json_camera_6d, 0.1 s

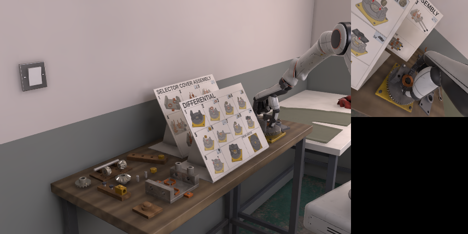R 410 25 1711, 1 96 29, -77 -18 61, 28, tips 21 33 177, 21 99 178, 9 64 89, -15 61 80, -31 60 72. Base. Camera 1457, -2 -96 -29
{"arm": {"position": [0.410, 0.025, 1.711], "rotation": [-0.632, 0.236, -0.738, -0.775, -0.177, 0.607], "gripper": 0.028, "thumb": [0.021, 0.033, 0.177], "index": [0.021, 0.099, 0.178], "middle": [0.009, 0.064, 0.089], "ring": [-0.015, 0.061, 0.080], "little": [-0.031, 0.060, 0.072]}, "base": [0.000, 0.000, 0.000]}

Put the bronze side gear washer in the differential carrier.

{"arm": {"position": [0.411, 0.028, 1.713], "rotation": [-0.636, 0.236, -0.735, -0.772, -0.181, 0.609], "gripper": 0.013, "thumb": [0.021, 0.041, 0.176], "index": [0.023, 0.092, 0.177], "middle": [0.009, 0.065, 0.089], "ring": [-0.015, 0.061, 0.079], "little": [-0.031, 0.060, 0.072]}, "base": [0.000, 0.000, 0.000]}
